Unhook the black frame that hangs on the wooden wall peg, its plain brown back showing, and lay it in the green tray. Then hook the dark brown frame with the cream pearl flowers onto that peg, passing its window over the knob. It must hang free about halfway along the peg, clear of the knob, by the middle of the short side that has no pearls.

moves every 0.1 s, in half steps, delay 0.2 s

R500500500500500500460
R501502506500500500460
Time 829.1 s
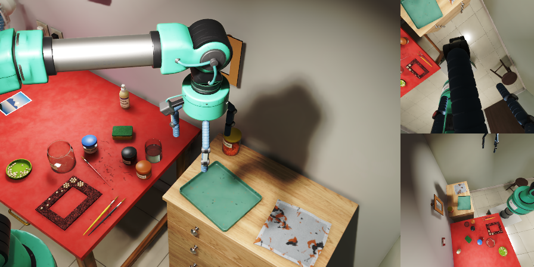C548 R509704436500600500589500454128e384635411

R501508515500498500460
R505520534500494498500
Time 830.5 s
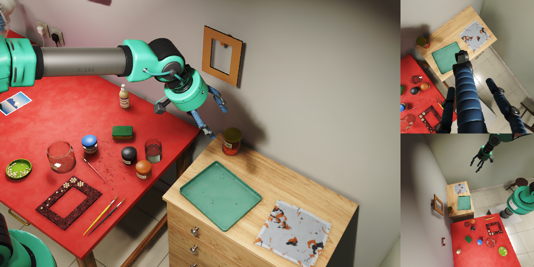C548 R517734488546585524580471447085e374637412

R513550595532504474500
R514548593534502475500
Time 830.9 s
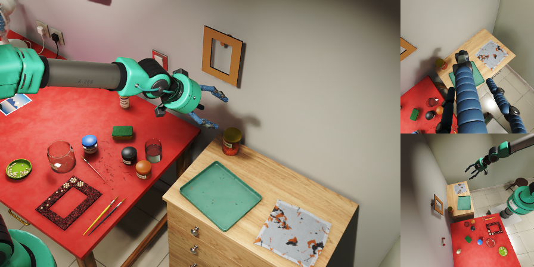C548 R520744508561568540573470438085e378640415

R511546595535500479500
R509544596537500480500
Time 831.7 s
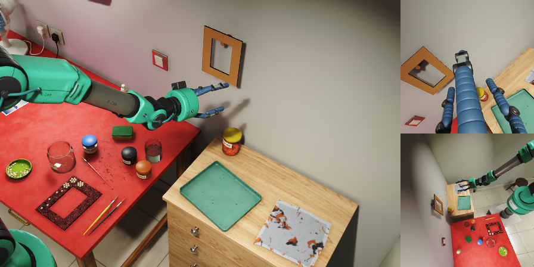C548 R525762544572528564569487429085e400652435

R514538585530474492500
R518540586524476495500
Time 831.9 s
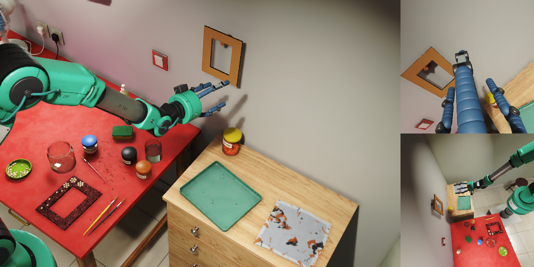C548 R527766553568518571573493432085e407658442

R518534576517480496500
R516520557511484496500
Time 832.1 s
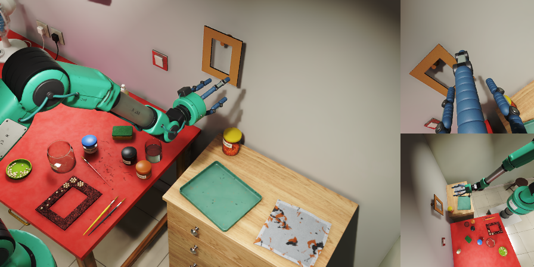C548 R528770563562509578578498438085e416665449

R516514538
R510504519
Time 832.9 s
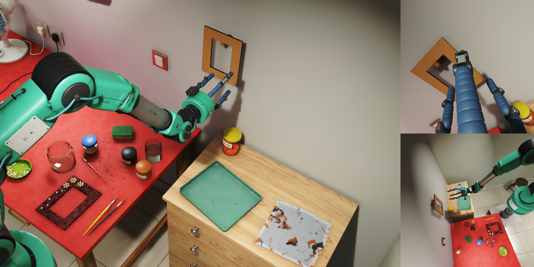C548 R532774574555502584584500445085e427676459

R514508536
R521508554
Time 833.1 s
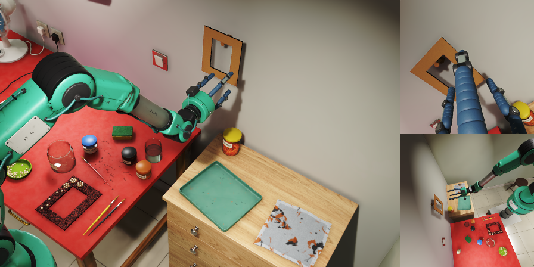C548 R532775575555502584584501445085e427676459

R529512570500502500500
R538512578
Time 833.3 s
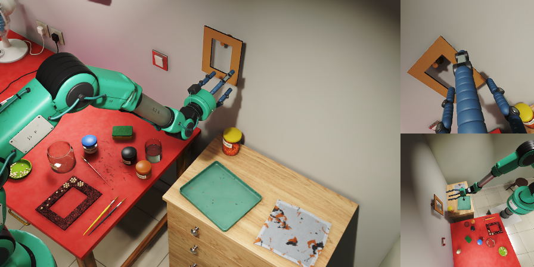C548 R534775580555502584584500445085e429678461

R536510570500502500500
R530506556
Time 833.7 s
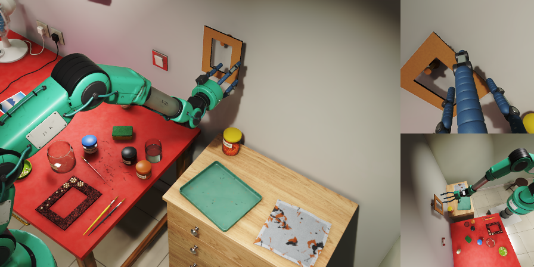C548 R542779596556502583583501444085e434687472

R517502524
R512496519
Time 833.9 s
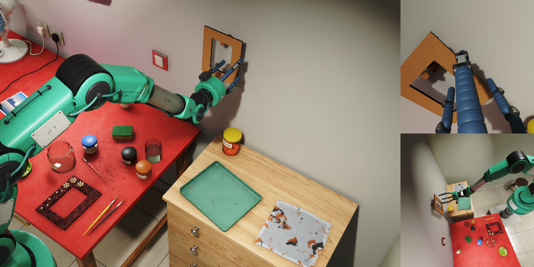C548 R544779599556502583583501444085e435689473

R506498510
hold
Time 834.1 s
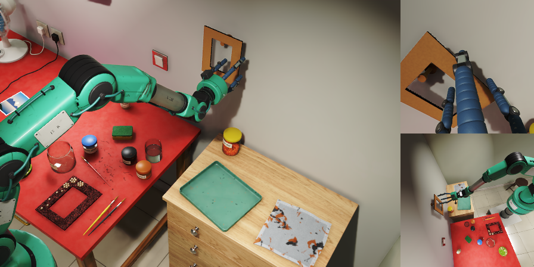C548 R546779602556502583583501444085e437691475

hold
hold
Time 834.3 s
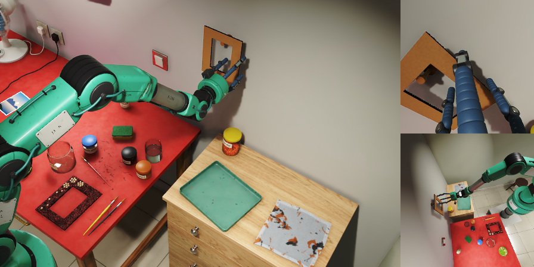C548 R546779603556503583583501444085e437691476

hold
R500498500500500500460
R500498500500500500460
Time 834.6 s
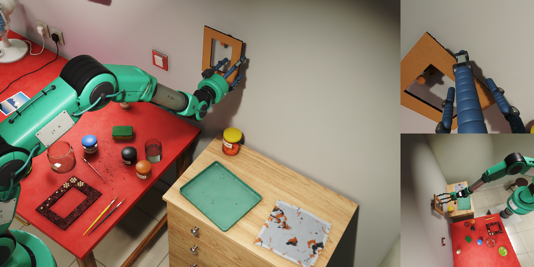C548 R546779603556502583583501444085e437691476

R500500500500500500460
hold
R500500500500500500460
R500498500500500500460
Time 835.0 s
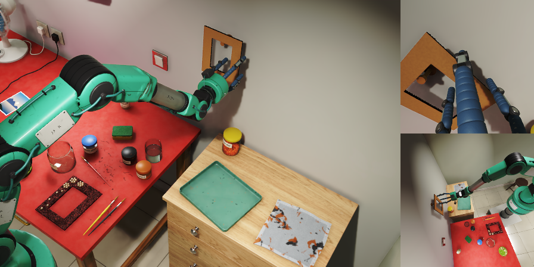C548 R546779603556503583583501444073e437691476

R500498500500500500490
R500498500500500500490
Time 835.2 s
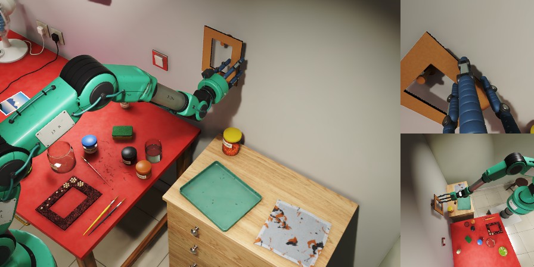C548 R546779603556503583583501444056e437691476

R500498500500500500490
hold
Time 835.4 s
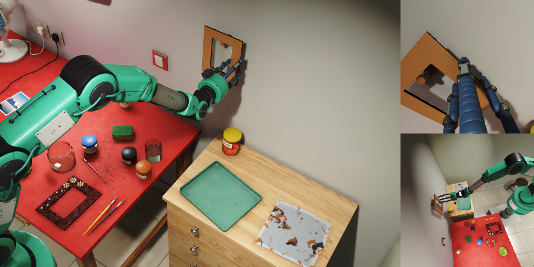C548 R546779603556503583583500444055e437691476

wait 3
R500488500
R498478498
R492472490
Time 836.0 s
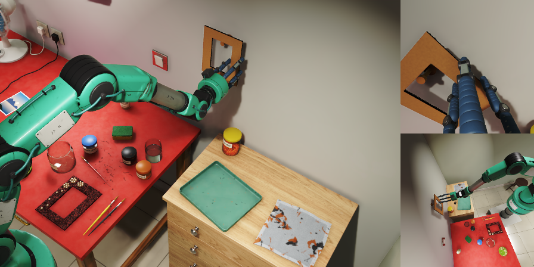C548 R546779603556503583583500444055e437691476

R484476478
R475486464
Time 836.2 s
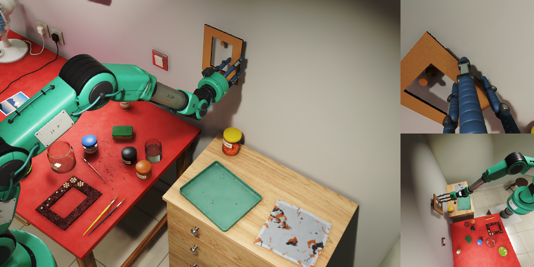C548 R546776602556503583583500444055e435688474

R468492452
R460502440501506504500
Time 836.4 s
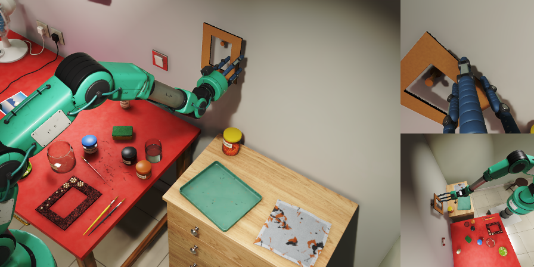C548 R544774599556503583583500444055e433685472

R458508431500510510500
R459516427498514520500
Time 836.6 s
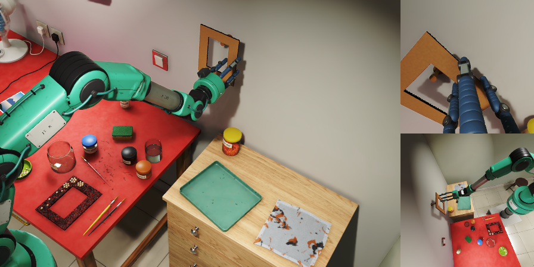C548 R541773595556503583583500444055e432684470

R465522429496518528500
R471530436495520532500
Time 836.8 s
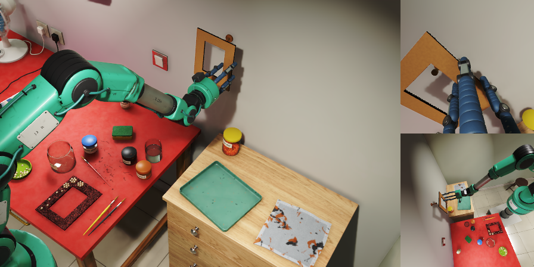C548 R536774586560506580580504440055e426677464

R476534443494520534500
R481538447496518536500
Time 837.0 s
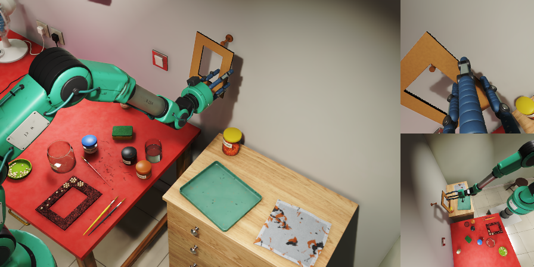C548 R533776580563511577576510436055e423675463

R483542447496516536500
R485546447496516536500
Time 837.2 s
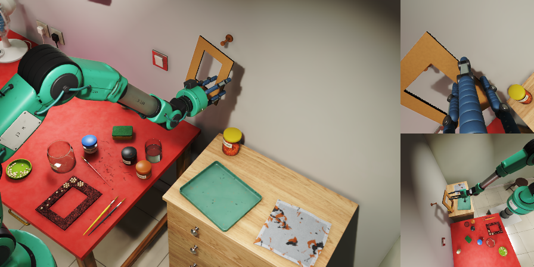C548 R530781573567523571568519430055e418669459

R487550450496514536500
R488552452498514536500
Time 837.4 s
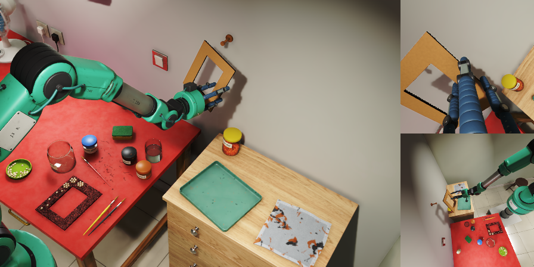C548 R528784568567530568563525427055e417668457

R492552453498516536500
R494554454496516534500
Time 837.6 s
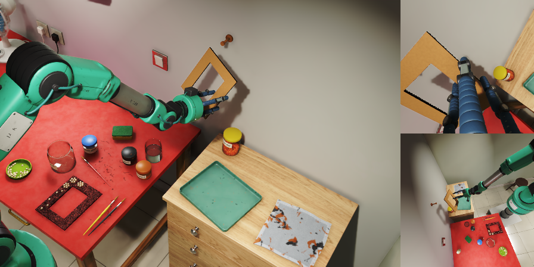C548 R527790563566540564555532423055e416666456

R496556456496518534500
R496558456496518534500
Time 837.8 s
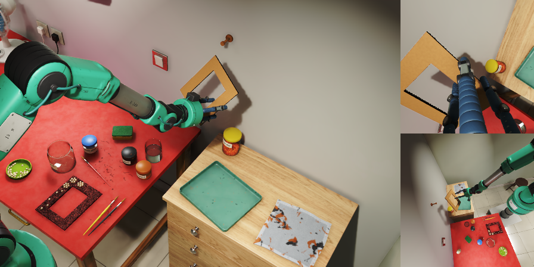C548 R526796558563549560546539420055e416665454

R497558460496520534500
R499556461497520532500
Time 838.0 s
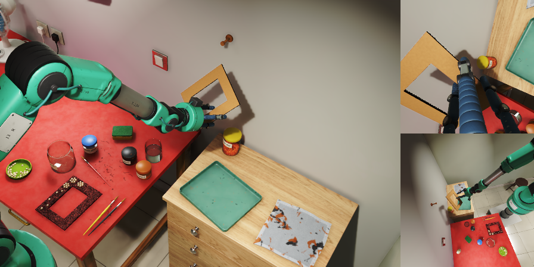C548 R525803552560559554533544416055e418665454

R501558461495520532500
R501560461495522532500
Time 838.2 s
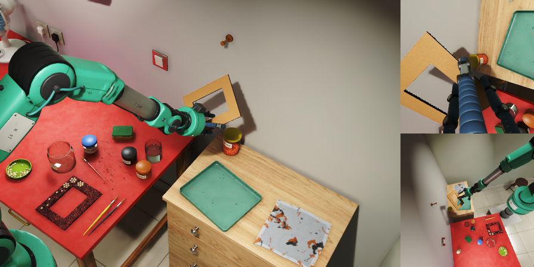C548 R525810548556567549521546414055e420666454

R500558463495524532500
R500558465493522529500
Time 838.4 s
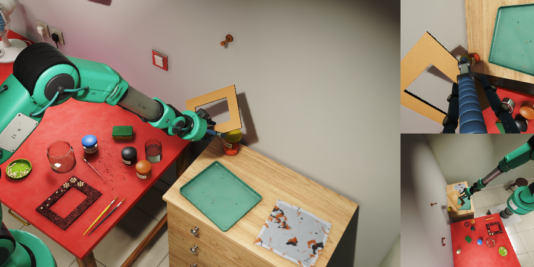C548 R525816543551574544509546412055e423667455

R500558465493522529500
R500562465494524527500
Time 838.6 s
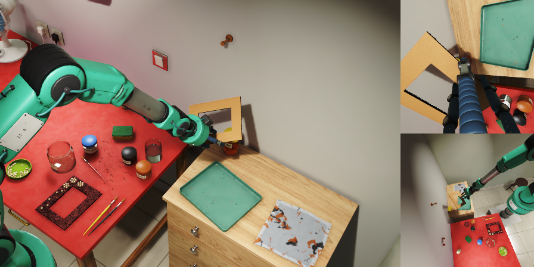C548 R525821541547579539499545411055e424668456

R499560469494526527500
R499562469492526527500
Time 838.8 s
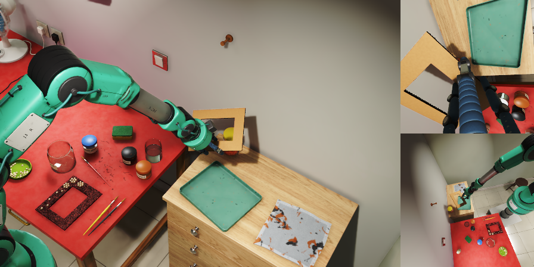C548 R525828537541585534487542410055e428670457

R500562471492524527500
R498564473490524526500
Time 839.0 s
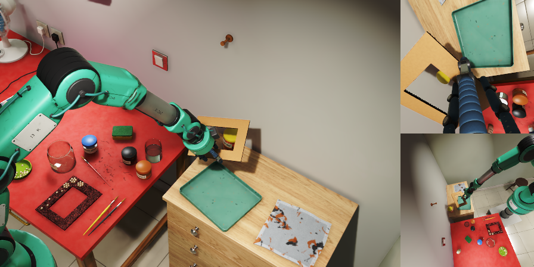C548 R525836533533591526471537412055e434675460

R497562475490526524500
R499564477490526524500
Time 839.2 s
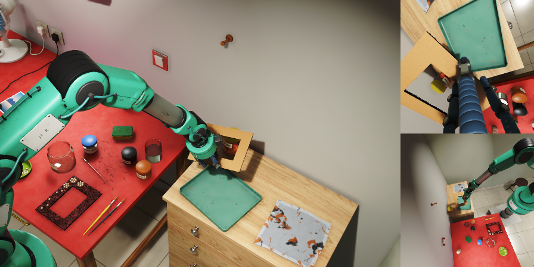C548 R525843529526594521460530414055e439680463

R497566477488526524500
R499572479489526522500
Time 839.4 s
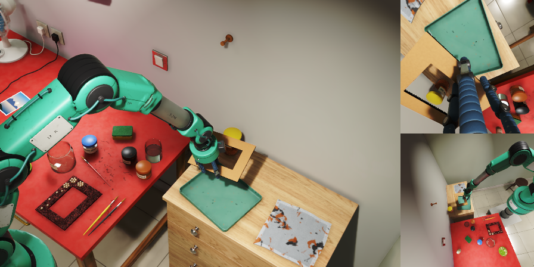C548 R525848527520597516451524416055e441682464

R498580481489526520500
R498594483490520516500
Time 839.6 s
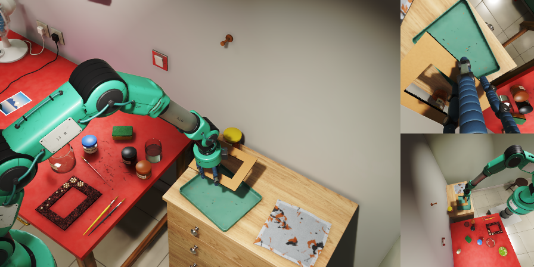C548 R524855525512599510441515421055e446688466

R499602487493512511500
R499594494497506503500
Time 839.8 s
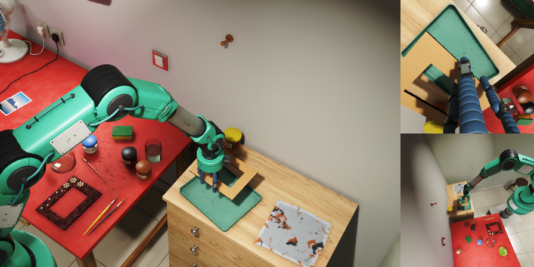C548 R524864523505600505433507426055e452695469

R500578498
R500554500
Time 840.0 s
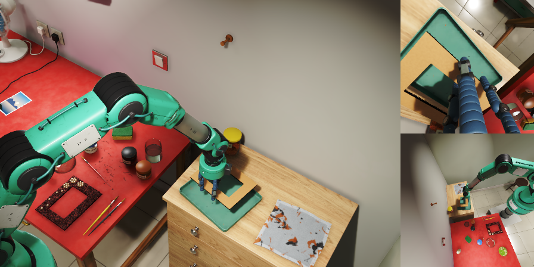C548 R524878521499600501428500430055e458707473

R500534502
R500512502
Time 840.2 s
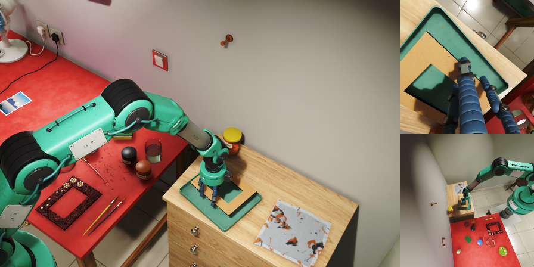C548 R524886521500600501428500431055e460712475

R498502500
R500498500500500500500
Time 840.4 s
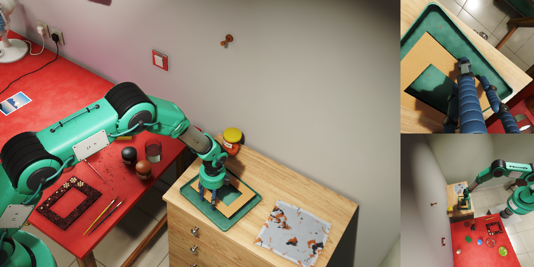C548 R524888521500600501428501430055e461713475

hold
hold
